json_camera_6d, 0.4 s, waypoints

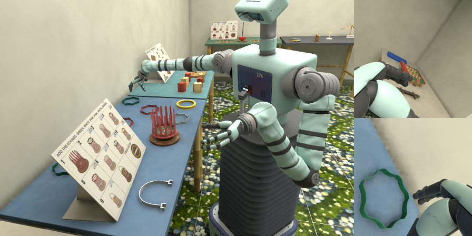R -274 -193 1629, 9 76 65, -99 1 12, 81, tips 13 -10 103, 18 89 104, 3 90 105. L 78 46 660, -98 13 17, 10 -43 90, 81, tips 13 10 103, 18 -89 104, 3 -89 105. Base. Camera 641, -5 -89 -46
{"right": {"position": [-0.274, -0.193, 1.629], "rotation": [-0.088, 0.654, -0.752, -0.992, 0.008, 0.123], "gripper": 0.081, "thumb": [0.013, -0.010, 0.103], "index": [0.018, 0.089, 0.104], "middle": [0.003, 0.090, 0.105]}, "left": {"position": [0.078, 0.046, 0.660], "rotation": [-0.190, -0.892, -0.410, 0.100, -0.433, 0.896], "gripper": 0.081, "thumb": [0.013, 0.010, 0.103], "index": [0.018, -0.089, 0.104], "middle": [0.003, -0.089, 0.105]}, "base": [0.000, 0.000, 0.000]}

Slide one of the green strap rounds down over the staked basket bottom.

{"right": {"position": [-0.281, -0.196, 1.641], "rotation": [-0.090, 0.684, -0.724, -0.993, -0.010, 0.115], "gripper": 0.081, "thumb": [0.013, -0.010, 0.103], "index": [0.018, 0.089, 0.104], "middle": [0.003, 0.090, 0.105]}, "left": {"position": [0.079, 0.046, 0.660], "rotation": [-0.188, -0.892, -0.410, 0.100, -0.433, 0.896], "gripper": 0.081, "thumb": [0.013, 0.010, 0.103], "index": [0.018, -0.089, 0.104], "middle": [0.003, -0.089, 0.105]}, "base": [0.000, 0.000, 0.000]}
